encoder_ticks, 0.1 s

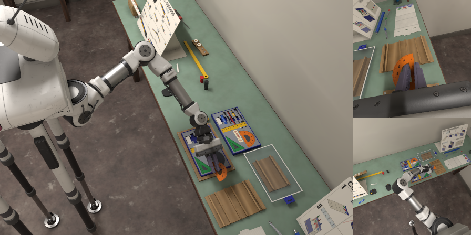R joints -28 105 123 103 -4 17 96, 720 -305 880, 3 -82 -57, -100 -4 1, 11. Torso joints 651. Base. Camera 322 -977 2186, 20 59 -78, 94 -34 -1
1730,3247,3448,3216,2001,2245,3137,11,651,0,0,2048

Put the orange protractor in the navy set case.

1676,3237,3454,3181,2029,2326,3158,8,652,0,0,2048
